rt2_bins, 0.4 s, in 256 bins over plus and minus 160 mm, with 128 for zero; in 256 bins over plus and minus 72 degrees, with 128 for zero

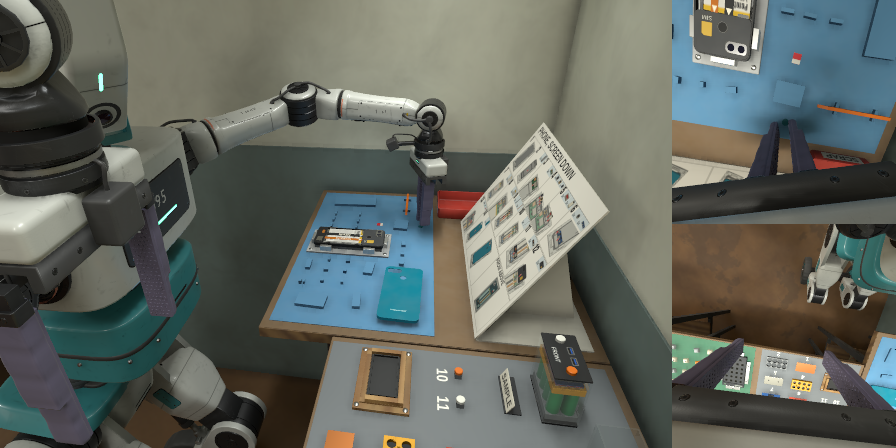R 292 -330 285, 0 0 -100, 0 100 0, 128. L 579 420 26, -1 0 -100, -29 96 0, 16. Base. Camera 522 -582 568, -14 86 -49, 99 14 -3

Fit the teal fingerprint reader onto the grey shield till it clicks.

0 128 128 128 128 128 128 0 131 130 126 128 128 122 223 128 128 128
